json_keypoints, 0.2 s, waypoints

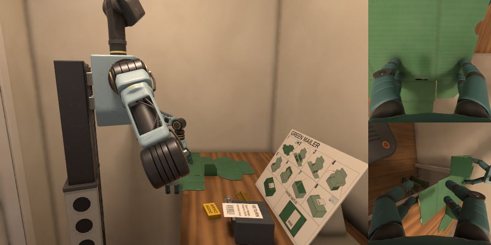R 247 -10 817, 23 67 -71, 24 67 71, 60, tips 19 -38 131, 19 38 131, -19 38 131, -19 -38 131. L 373 295 794, 1 0 -100, -94 34 -1, 112, tips 19 66 131, 19 -66 131, -19 -66 131, -19 66 131. Base. Camera 19 -887 1260, 30 94 -19, 95 -31 -1
{"right": {"points": [219.6, -90.5, 901.8, 238.0, -37.0, 788.8, 256.7, 16.2, 845.0], "thumb": [18.6, -38.2, 130.8], "index": [18.6, 37.6, 130.9], "middle": [-18.6, 37.6, 130.9], "ring": [-18.6, -37.8, 130.6]}, "left": {"points": [371.2, 295.5, 914.3, 310.5, 317.0, 793.5, 434.5, 272.8, 795.1], "thumb": [18.6, 66.3, 131.0], "index": [18.6, -66.1, 131.2], "middle": [-18.6, -66.1, 131.2], "ring": [-18.6, 66.3, 131.0]}, "base": [0.0, 0.0, 0.000]}

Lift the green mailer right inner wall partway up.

{"right": {"points": [230.6, -68.8, 883.9, 248.8, -15.9, 770.6, 267.6, 37.5, 826.4], "thumb": [18.6, -38.4, 130.9], "index": [18.6, 38.2, 131.0], "middle": [-18.6, 38.2, 131.0], "ring": [-18.6, -37.9, 130.5]}, "left": {"points": [371.7, 295.1, 911.6, 309.8, 317.0, 791.6, 433.8, 272.7, 791.7], "thumb": [18.6, 66.1, 131.1], "index": [18.6, -64.6, 131.9], "middle": [-18.6, -62.7, 132.2], "ring": [-18.6, 66.1, 131.0]}, "base": [-0.1, -0.2, 0.000]}
